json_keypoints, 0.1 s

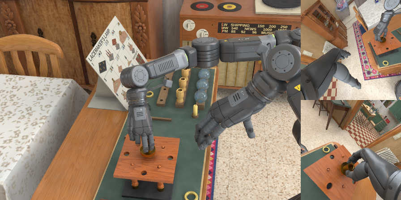R 567 16 193, 0 -1 -100, -8 100 -1, 20, tips 14 27 124, 24 62 125, 6 63 125, -10 41 59, -21 40 53. L 380 247 432, 0 0 -100, -100 0 0, 96, tips 15 12 123, 21 -106 124, 4 -106 125, -13 -107 122, -28 -104 102. Base. Camera 545 818 994, 0 -79 -61, -100 4 -6
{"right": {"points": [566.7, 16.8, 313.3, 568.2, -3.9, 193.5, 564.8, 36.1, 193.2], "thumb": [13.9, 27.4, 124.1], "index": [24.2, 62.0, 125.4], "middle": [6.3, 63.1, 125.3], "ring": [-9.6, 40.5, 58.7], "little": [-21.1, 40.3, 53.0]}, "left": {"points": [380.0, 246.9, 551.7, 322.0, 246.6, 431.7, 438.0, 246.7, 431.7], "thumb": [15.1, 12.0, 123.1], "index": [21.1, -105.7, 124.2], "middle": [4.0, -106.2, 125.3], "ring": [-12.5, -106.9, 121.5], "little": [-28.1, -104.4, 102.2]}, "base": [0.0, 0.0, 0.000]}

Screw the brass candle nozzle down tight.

{"right": {"points": [567.6, 16.1, 313.3, 563.6, 3.2, 193.4, 570.4, 27.6, 193.2], "thumb": [16.1, 38.9, 121.3], "index": [22.7, 55.7, 122.9], "middle": [6.0, 57.3, 123.4], "ring": [-9.6, 41.1, 57.5], "little": [-21.0, 41.2, 51.4]}, "left": {"points": [379.7, 246.0, 551.9, 321.8, 246.0, 431.9, 437.8, 246.1, 431.9]}, "base": [0.0, -0.1, 0.000]}
